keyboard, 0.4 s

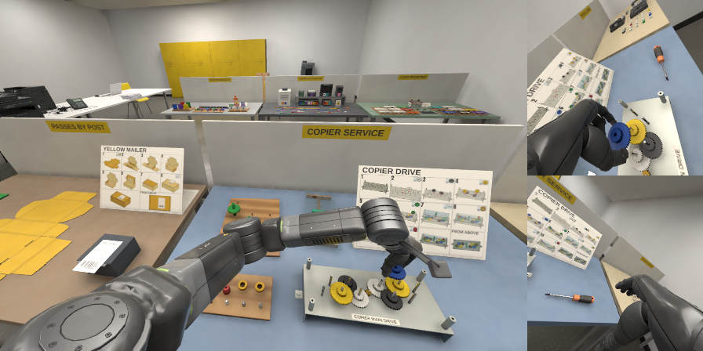R 567 388 -32, 24 91 34, 52 -42 74, 96, tips 15 -12 123, 21 106 124, 4 106 125, -13 107 122, -28 104 102. L 327 476 302, -1 100 0, -93 -1 -38, 28, tips 15 -17 124, 15 -75 125, 6 -45 63, -11 -43 56, -22 -42 50. Base. Head 38 30. Camera 609, -1 52 85, 100 3 0

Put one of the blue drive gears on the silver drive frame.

L> d33 r1 s35 x16
